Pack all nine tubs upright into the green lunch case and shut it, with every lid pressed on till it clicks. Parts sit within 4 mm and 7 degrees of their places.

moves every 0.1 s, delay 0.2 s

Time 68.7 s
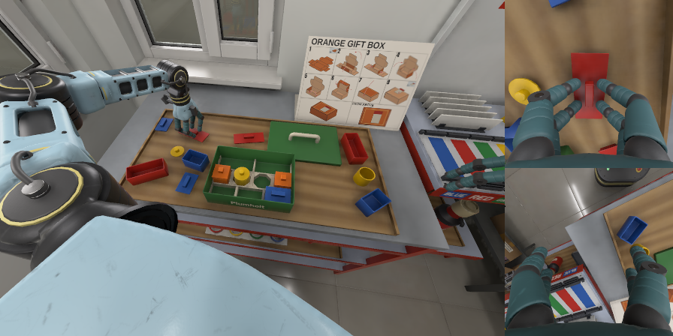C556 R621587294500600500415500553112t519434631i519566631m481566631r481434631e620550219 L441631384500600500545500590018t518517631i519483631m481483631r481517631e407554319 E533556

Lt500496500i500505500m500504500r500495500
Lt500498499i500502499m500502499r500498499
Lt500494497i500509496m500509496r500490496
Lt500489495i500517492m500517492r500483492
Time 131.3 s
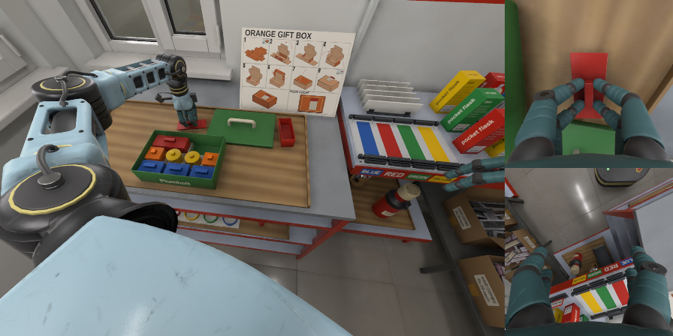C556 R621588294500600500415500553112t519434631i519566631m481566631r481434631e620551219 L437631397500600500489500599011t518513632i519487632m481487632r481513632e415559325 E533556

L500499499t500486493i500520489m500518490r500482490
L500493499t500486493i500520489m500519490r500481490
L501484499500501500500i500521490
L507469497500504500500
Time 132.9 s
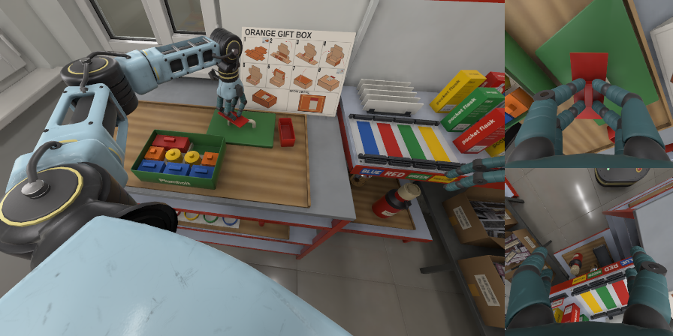C556 R620587294500600500415500553112t519434631i519566631m481566631r481434631e620550219 L488613385499600500574501567008t518511630i519488631m481488631r481512630e432554333 E533556

L575499481500540499500
L571501482500537499500
L563504484500533499500
L547508487501525499500
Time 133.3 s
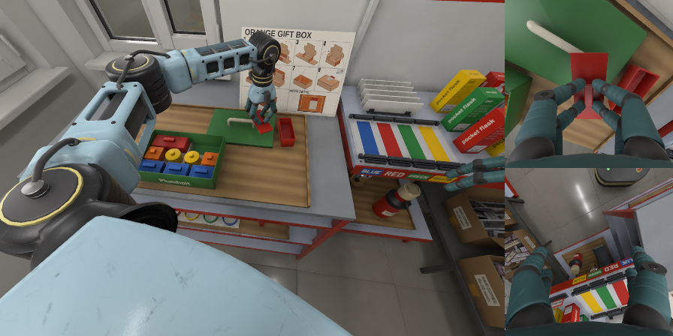C556 R620587294500600500415500553112t519434631i519566631m481566631r481434631e620550219 L513613380500600499596501528007t518511630i519488631m481488631r481512630e449555336 E533556

L530510491501516500500
L514508495501509500500
hold
L500501499500501499500
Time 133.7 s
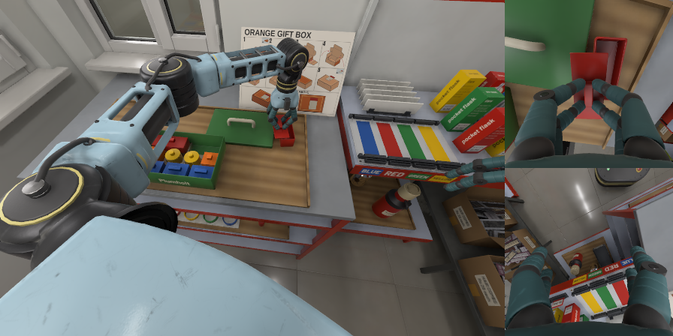C556 R620587294500600500415500553112t519434631i519566631m481566631r481434631e620550219 L525616377499600500600501505007t518511630i519488631m481488631r481512630e460556336 E533556

hold
hold
hold
hold
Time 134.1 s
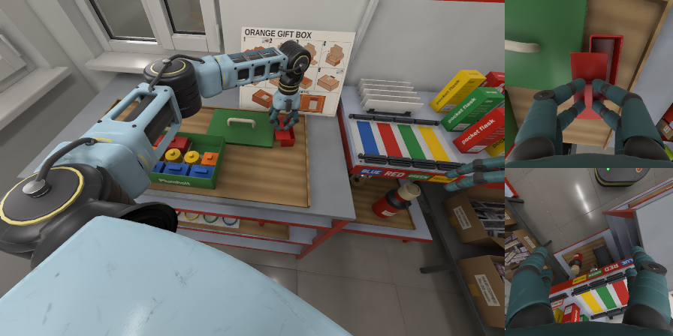C556 R620587294500600500415500553112t519434631i519566631m481566631r481434631e620550219 L526616376500600500600500504007t518511630i519488631m481488631r481512630e460556336 E533556

hold
L498499499
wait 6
L505500504
L510501509
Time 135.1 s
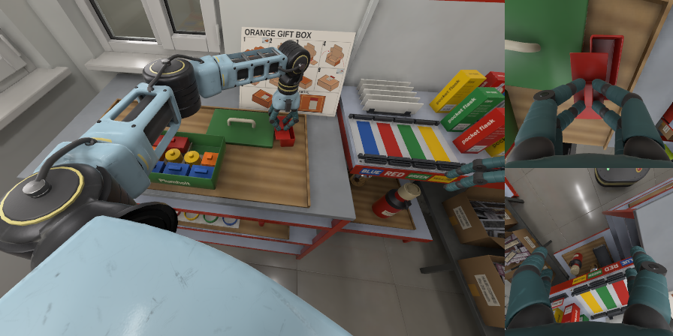C556 R620587294500600500415500553112t519434631i519566631m481566631r481434631e620550219 L526616377500600500600500504007t518511630i519488631m481488631r481512630e460556336 E533556

L515502513
L516504513
L513507510501501501500
L508510507
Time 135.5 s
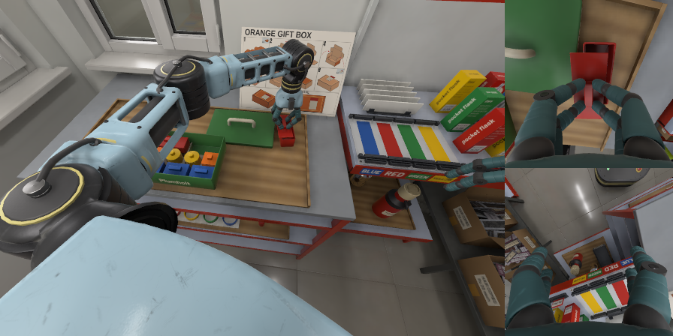C556 R620587294500600500415500553112t519434631i519566631m481566631r481434631e620550219 L530617380500600499600500504007t518511630i519488631m481488631r481512630e468557334 E533556

L503512503
L500514501
L499514499
L499513499t500488495i500521489m500519490
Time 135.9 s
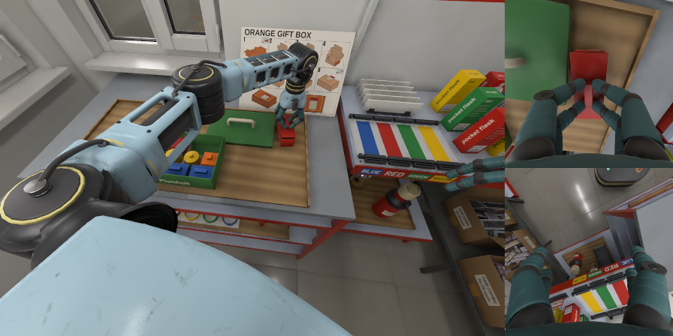C556 R620587294500600500415500553112t519434631i519566631m481566631r481434631e620550219 L532621382499600500600501503007t518511630i519488631m481488631r481512630e474558333 E533556

L499509499
hold
L499509499
Lt500487494i500520490m500519491
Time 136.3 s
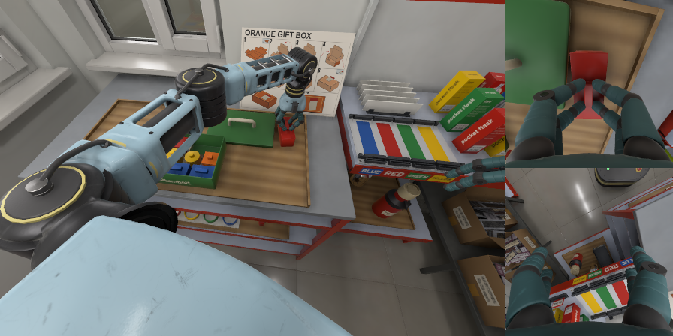C556 R621587294500600500415500553112t519434631i519566631m481566631r481434631e620550220 L532622383499600501600501503007t518511630i519488630m481488630r481512630e475559333 E533556

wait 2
L499501499
L498492499
L497474499500499499500
L492456497500496499500
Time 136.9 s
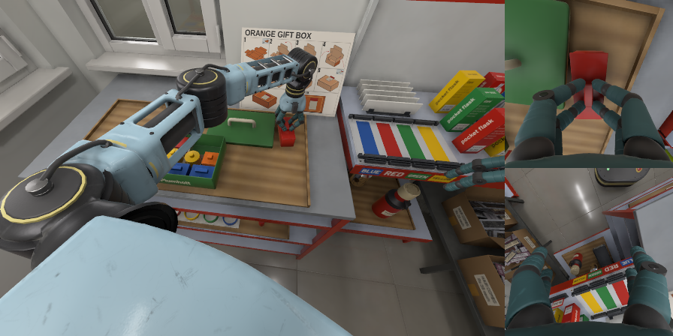C556 R621587294500600500415500553112t519434631i519566631m481566631r481434631e620550220 L532622383499600500600501503007t518511630i519488630m481488630r481511630e475559333 E533556

L474451491500486499500
L453458484500475500500
L435471480499466500500e424487509
L426482478499461500500e418491501
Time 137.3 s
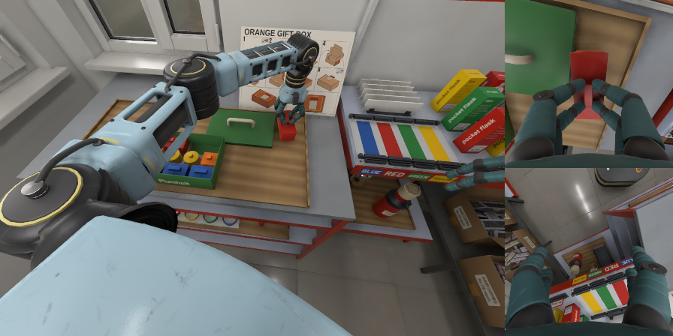C556 R620587294500600500415500553112t519434631i519566631m481566631r481434631e619550219 L528610381500600501599500511007t518511630i519488630m481488630r481511630e463553336 E533556

L422488477499459500500
L421490475499458500500
L421490475499457500500
L422490475498457500500
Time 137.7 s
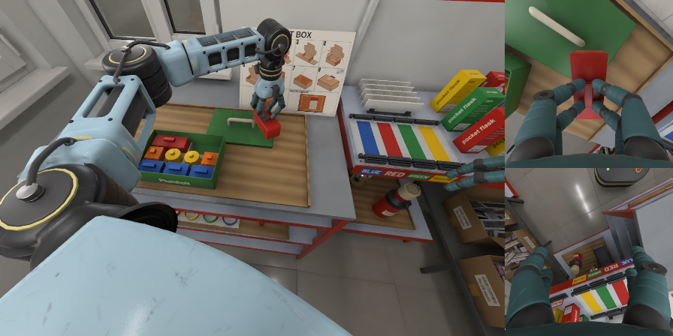C556 R620587294500600500415500553112t519434631i519566631m481566631r481434631e620550219 L503604374500600501583499556007t518511630i519488630m481488630r481511630e436551334 E533556

L422490475498457501500
L423491476498457501500
L427493477499460501500
L434496479499464501500
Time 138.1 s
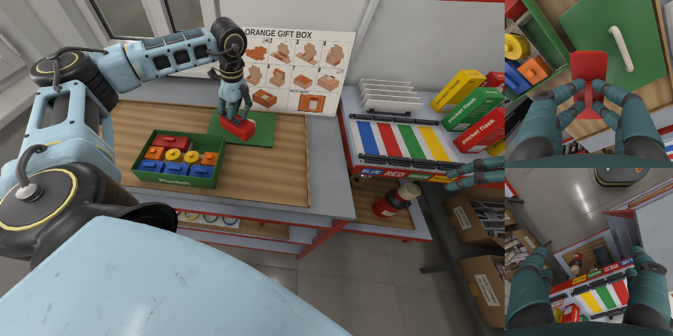C556 R620587294500600500415500553112t519434631i519566631m481566631r481434631e620550219 L481601367500600501553499585007t518511630i519488630m481488630r481511630e413550324 E533556

L451502484499473501500
L468507489499482501500
L484508494
hold
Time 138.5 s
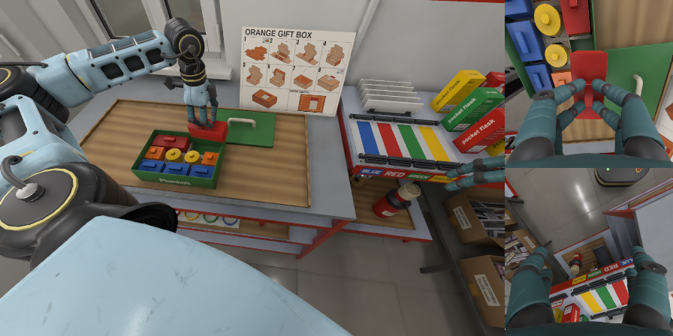C556 R621587294500600500415500553112t519434631i519566631m481566631r481434631e620550220 L461600361500600500518500598007t518511630i519488630m481488630r481511630e401550313 E533556

hold
hold
hold
hold
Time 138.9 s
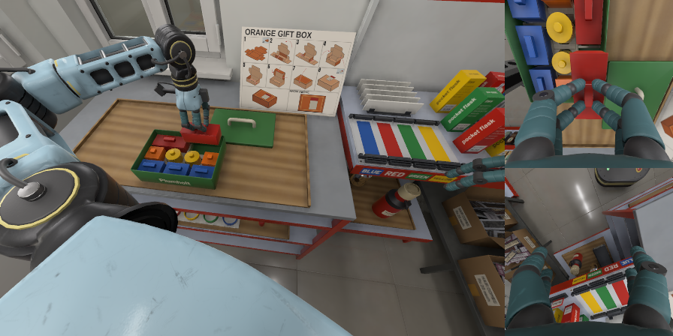C556 R621587294500600500415500553112t519434631i519566631m481566631r481434631e620550219 L458602360499600500513501599007t518511630i519488630m481488630r481511630e400550311 E533556

hold
hold
L501499499
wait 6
L500506499
L500514499
L500527499499500500500
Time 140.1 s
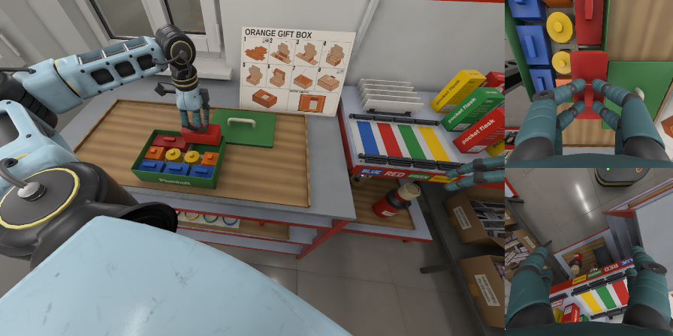C556 R621587294500600500415500553112t519434631i519566631m481566631r481434631e620550219 L459602360499600500513500599007t518511630i519488630m481488630r481511630e400551311 E533556

L499535498
L499537498
L500533498
L500527498
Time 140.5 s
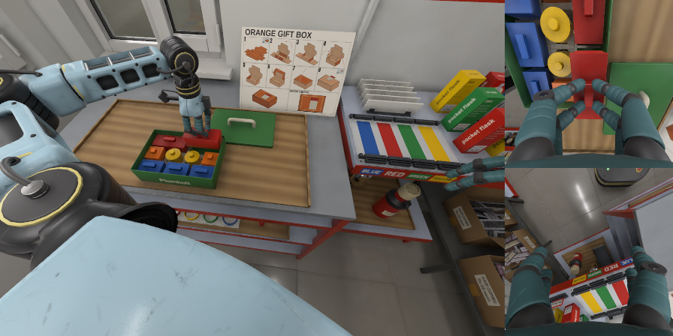C556 R621587294500600500415500553112t519434631i519566631m481566631r481434631e620550219 L459611360499600498513502599007t518511630i519488630m481488630r481511630e400552312 E533556

L500521499
L500513499
hold
hold
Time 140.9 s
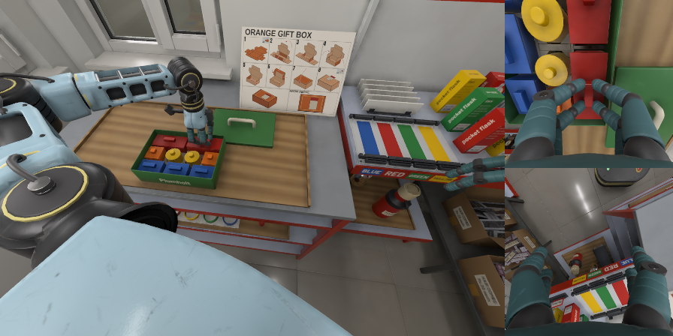C556 R621587294500600500415500553112t519434631i519566631m481566631r481434631e620550219 L459621360499600498513502599007t518511630i519488630m481488630r481511630e401553312 E533556

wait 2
L499499499t500493497i500511496m500510496r500491496
L499499498t500501500i500501500m500501500r500501500
L499498498t500502500i500498500m500498500r500502500
L500496498t500504500i500496500m500496500r500504500
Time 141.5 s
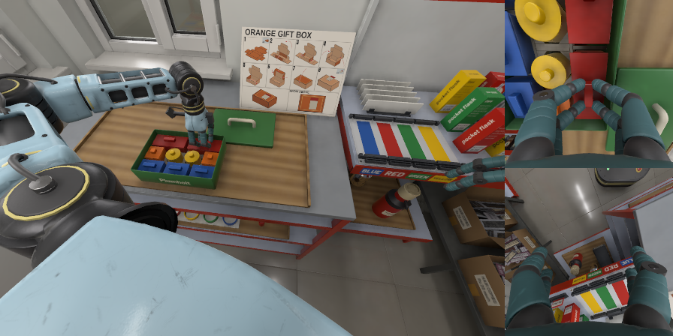C556 R621587294500600500415500553112t519434631i519566631m481566631r481434631e620550220 L459621360499600499513501599009t518512630i519487631m481487630r481512630e401553312 E533556

L501491499t500509500i500491500m500491500r500509500
L504486502t500510500i500491500m500491500r500510500
L512479511t500507500i500493500r500507500
L522474522t500504501r500503501
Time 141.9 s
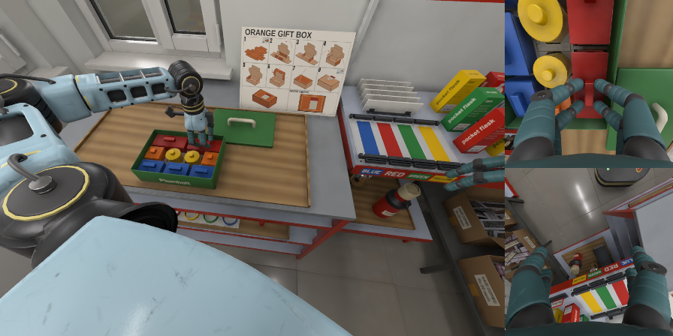C556 R621587294500600500415500553112t519434631i519566631m481566631r481434631e620550219 L459620360499600499513501599020t518518630i519482631m481482631r481518630e401552312 E533556

L533475536501500500500r500502501e534498533
L542479545e545498539
L548483550e555497540
L549486551e561499537
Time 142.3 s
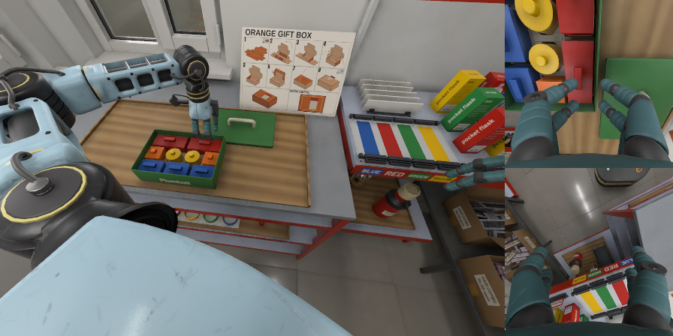C556 R621587294500600500415500553112t519434631i519566631m481566631r481434631e620550220 L466613368499600499513502599031t518524631i519477631m481477631r481523631e410552321 E533556

L547487548502499499500e561497532
L542489543
L532492533
L522494523
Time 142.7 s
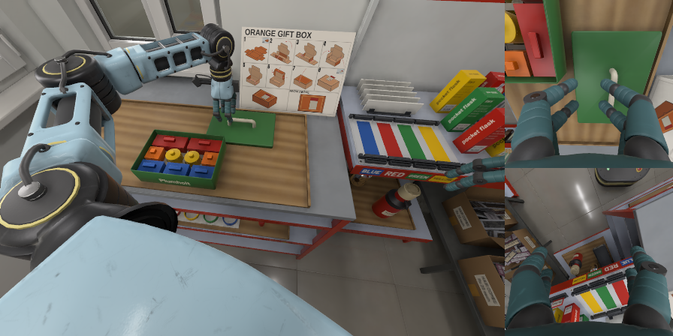C556 R620587294500600500415500553112t519434631i519566631m481566631r481434631e620550219 L483607386500600498512502599031t518524631i519477631m481477631r481523631e428551332 E533556

L512497512
L505498505
hold
hold
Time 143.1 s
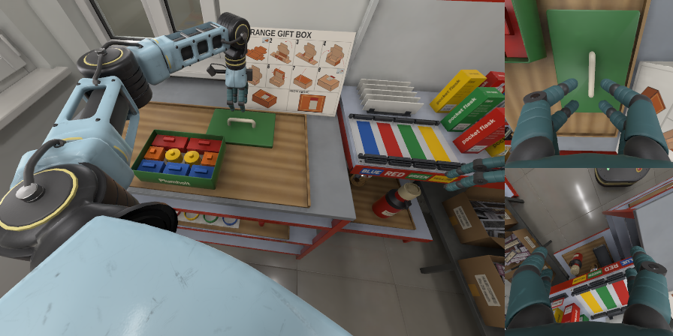C556 R620587294500600500415500553112t519434631i519566631m481566631r481434631e620550219 L488606392500600499512501599031t518524631i519477631m481477631r481523631e437551335 E533556

hold
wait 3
L500506499
L501514500
L501524500
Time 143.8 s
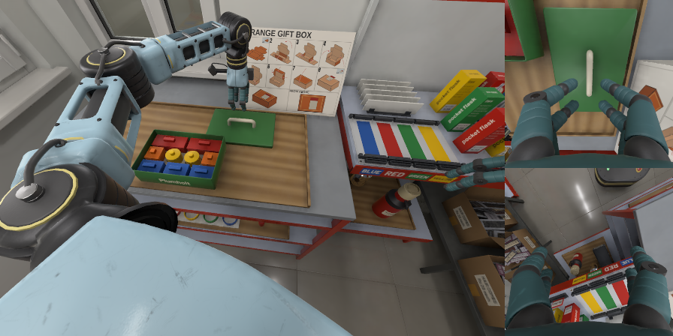C556 R620587294500600500415500553112t519434631i519566631m481566631r481434631e620550219 L488606392500600500512500599031t518524631i519477631m481477631r481523631e437551335 E533556

L501530500
L500533499
L500533498
L499530498
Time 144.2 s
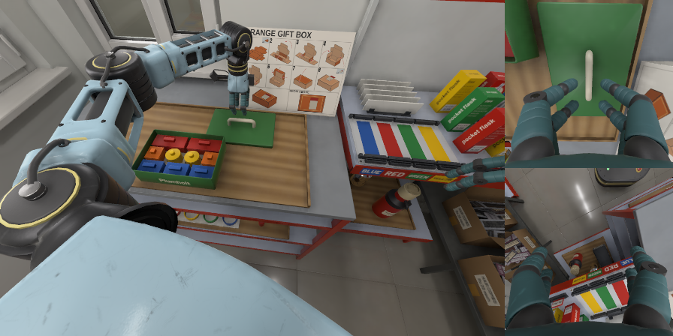C556 R620587294500600500415500553112t519434631i519566631m481566631r481434631e620550219 L489615393500600500512500599031t518524631i519477631m481477631r481523631e438554335 E533556

L499525498
L499516499
hold
hold
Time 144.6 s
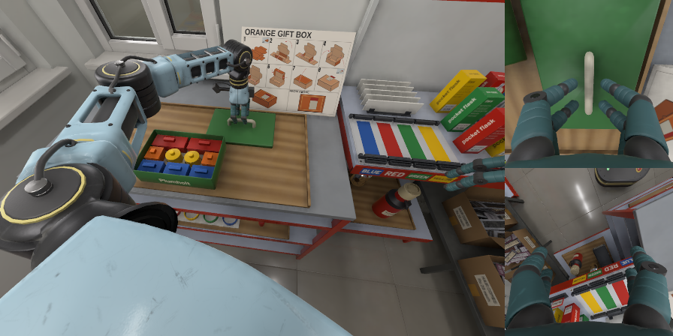C556 R620587294500600500415500553112t519434631i519566631m481566631r481434631e620550219 L489624392500600500512500599031t518524631i519477631m481477631r481523631e439558335 E533556

L500500499
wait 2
Lt500495500i500505500m500504500r500495500
hold
Lt500495500
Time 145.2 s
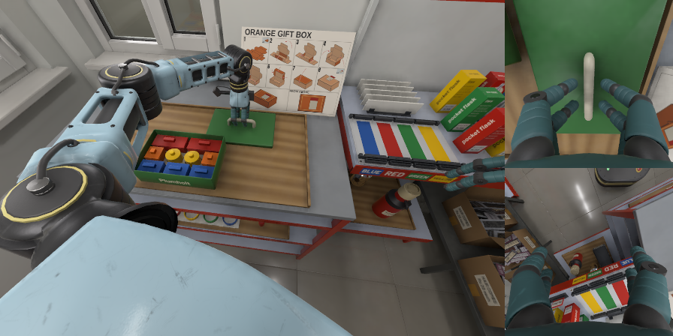C556 R620587294500600500415500553112t519434631i519566631m481566631r481434631e620550219 L489625393500600500512500599031t518524631i519477631m481477631r481523631e439558335 E533556

Lt500494500i500505500m500504500r500495500
Lt500495500i500504500m500504500r500495500
Lt500494500i500504500m500504500r500495500
Lt500494500i500505500m500504500r500495500
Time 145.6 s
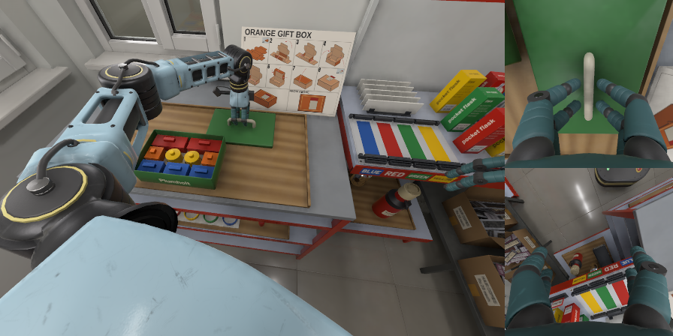C556 R620587294500600500415500553112t519434631i519566631m481566631r481434631e620550219 L489625393500600500512500599017t518516631i519483631m481482631r481517631e439558335 E533556

Lt500494500m500504500r500495500
Lt500500499i500499500m500504500r500495500
Lt500497499i500502499m500501500r500499499
Lt500486493i500521490m500519491r500482491
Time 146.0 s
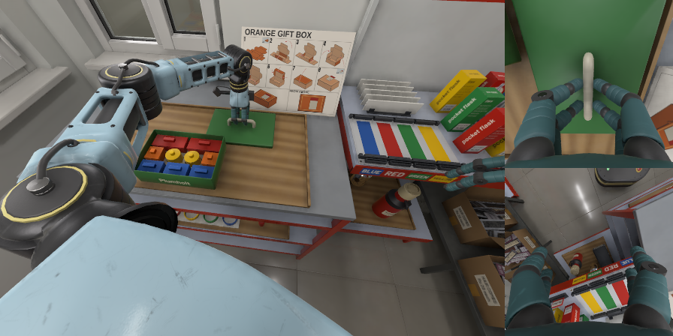C556 R620587294500600500415500553112t519434631i519566631m481566631r481434631e620550219 L489625393500600500512500599012t518512631i519484631m481485631r481512632e439558335 E533556

Lt500475486i500537477m500534479r500466478
Lt500469479i500544465m500543466r500458466
Li500543466m500542468
L499495498t500471481i500543466r500460467
L499489498
L500477499
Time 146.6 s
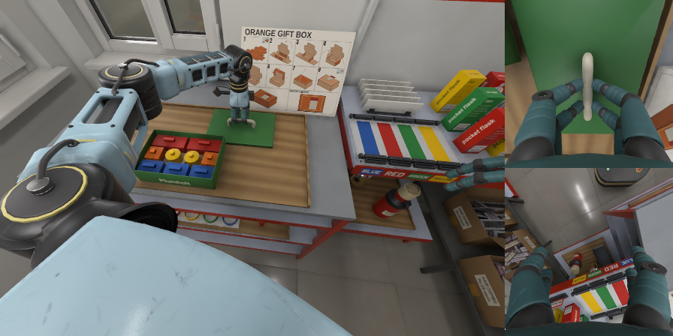C556 R620587294500600500415500553112t519434631i519566631m481566631r481434631e620550219 L489625393500600500512500599007t518509630i519487631m481487630r481510630e439558335 E533556

L500462499
L496448496
L488441490
L475447480
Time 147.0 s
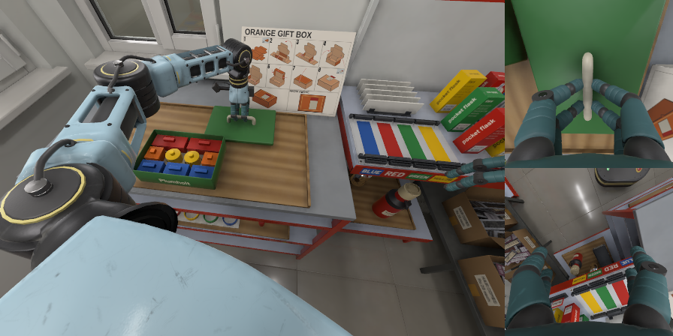C556 R620587294500600500415500553112t519434631i519566631m481566631r481434631e620550219 L489617392500600500512500599007t518509630i519487631m481487630r481510630e437554334 E533556

L459464469
L447481460
L440491455
L440496455
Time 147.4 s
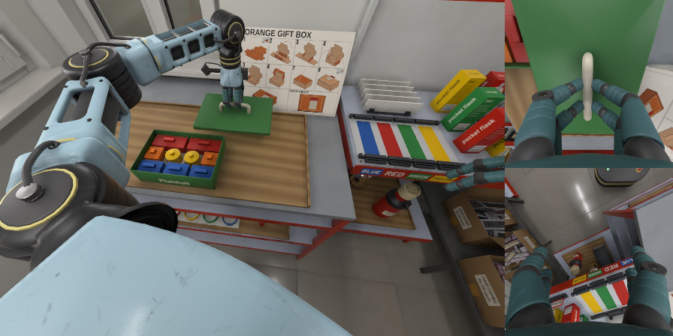C556 R620587294500600500415500553112t519434631i519566631m481566631r481434631e620550219 L478602384500600501512499599007t518509630i519487631m481487630r481510630e423550330 E533556

L445500458
L456504466
L471508476
L484509486
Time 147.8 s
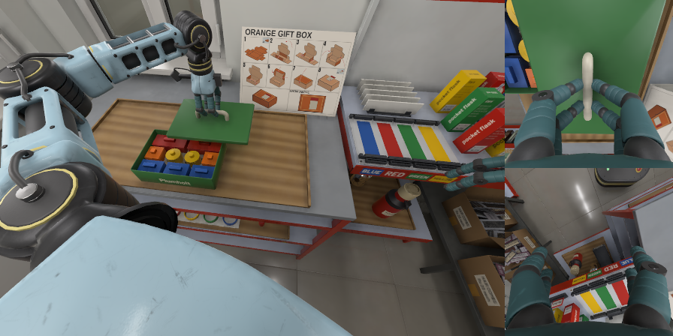C556 R621587294500600500415500553112t519434631i519566631m481566631r481434631e620550219 L461601371501600501512499599007t518509630i519487631m481487630r481510630e405551317 E533556

L493507493
L497503497
hold
hold
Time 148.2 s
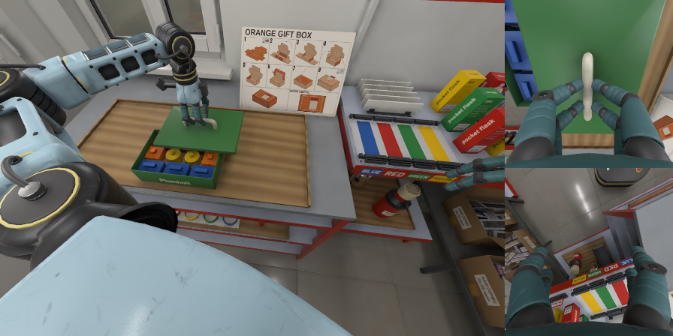C556 R621587294500600500415500553112t519434631i519566631m481566631r481434631e620550219 L456604368500600500512500599007t518509630i519487631m481487630r481510630e402551314 E533556

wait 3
Lt500472482m500542467
hold
hold
L496499493
L491499486500501500500
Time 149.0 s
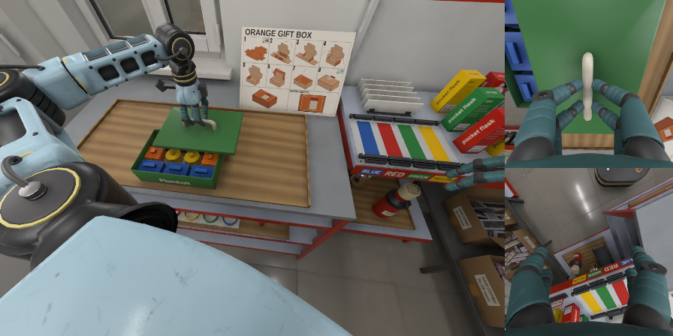C556 R621587294500600500415500553112t519434631i519566631m481566631r481434631e620550219 L456604368500600500512500599007t518510630i519487631m481487630r481510630e402551314 E533556

L481499474
L472499464499501500500
L469500459
L471501461e477501463
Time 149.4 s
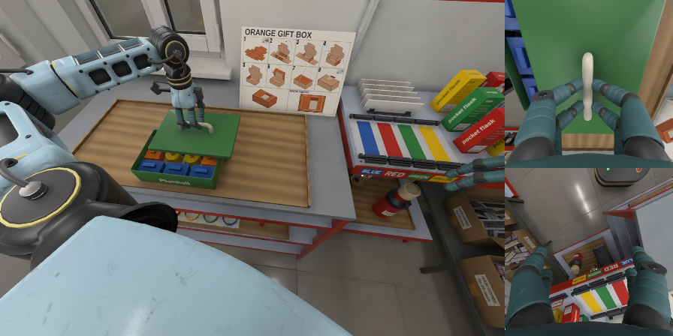C556 R621587294500600500415500553112t519434631i519566631m481566631r481434631e620550219 L450604360500600500513500599007t518510630i519487631m481487630r481510630e397550307 E533556

L478501469e483502470
L485501478e488502478
L489501484e492501485
L491503488499500500500e494500488
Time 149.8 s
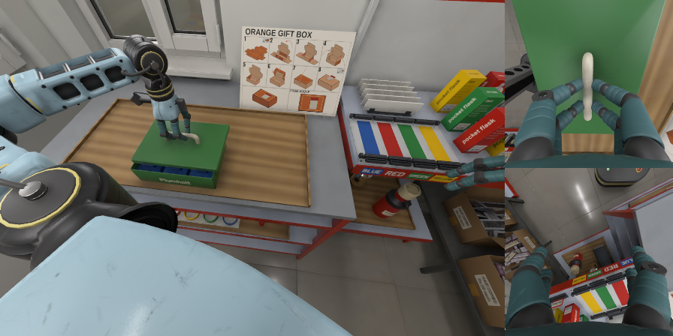C556 R621586294500600500415500553112t519434631i519566631m481566631r481434631e620550220 L444605351500600500513500599007t518510630i519487631m481487630r481510630e391550296 E533556

L494506491e497501493
L497509494
L499510497
L500510498
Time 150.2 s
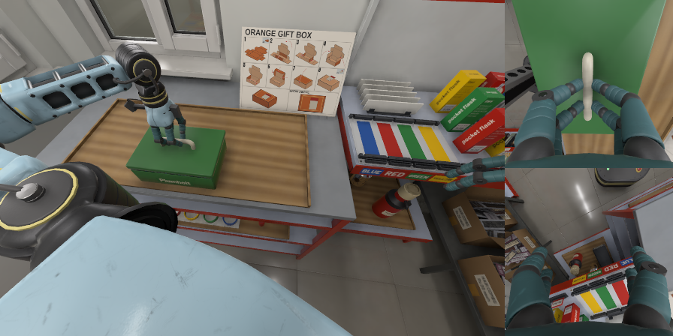C556 R621587294500600500415500553112t519434631i519566631m481566631r481434631e620550220 L441607348500600499513501599007t518510630i519487631m481487630r481510630e389551293 E533556

L500507499
hold
hold
Lt501472483i500543465m500542466
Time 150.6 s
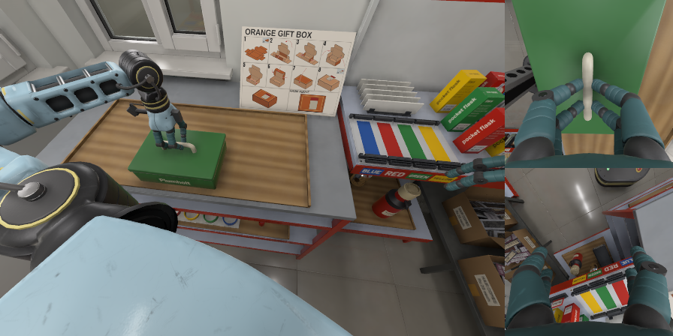C556 R621587294500600500415500553112t519434631i519566631m481566631r481434631e620550220 L441610348500600498513502599007t518510630i519487631m481487630r481510630e389551293 E533556

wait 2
L500503499
L500507499
L500511499
L499514499
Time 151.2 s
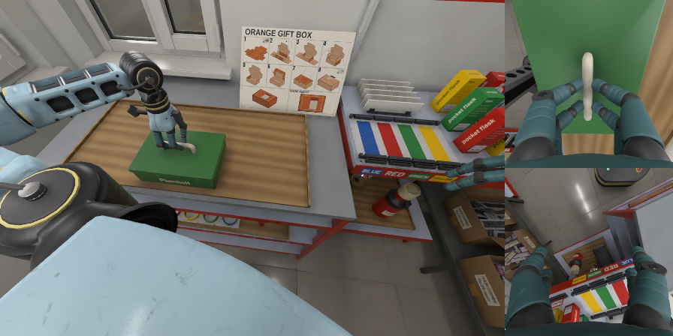C556 R621587294500600500415500553112t519434631i519566631m481566631r481434631e620550220 L441610348500600499513501599007t519510630i519487630m481487630r481510630e389551293 E533556

L499514499t500470480i500543467m500541468
hold
hold
hold
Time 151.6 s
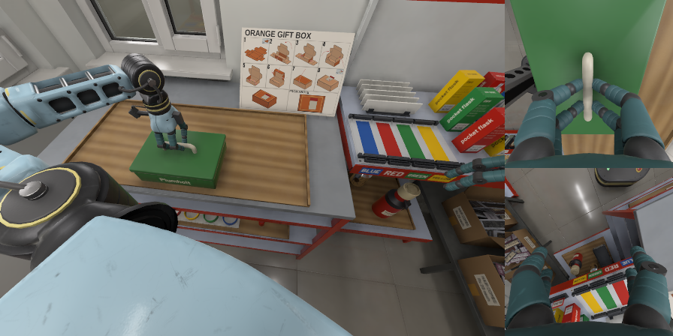C556 R621587295500600500415500553112t519434631i519566631m481566631r481434631e620550221 L441611349500600499513500599007t519509630i519487630m481487630r481510630e389551294 E533556

L499506499t500477487i500535478m500533479r500467478
L499501499t500492497i500513495m500513495r500488495
L499499499t500501500i500499500m500499500r500501500
L499498499t500503500i500497500m500497500r500503500
L499498499t500505500i500496500m500496500r500505500
